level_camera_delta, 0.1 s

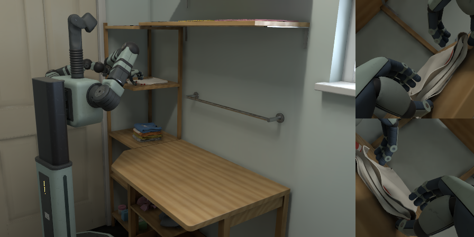R -248 318 2142, 34 79 51, 44 -62 65, 36, tips 13 15 104, 18 64 105, 3 64 105, -11 64 102. L -315 321 2228, 60 79 12, -77 61 -18, 35, tips 12 -17 104, 18 -64 105, 3 -64 105, -10 -65 102. Base. Camera 726, 0 25 97, 100 -1 0

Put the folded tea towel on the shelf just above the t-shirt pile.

R497500498499501501502t500498500i500500500m500500500r500501500 L497500497498500502505t501505500i500499500m500499500r500500500 B500500500
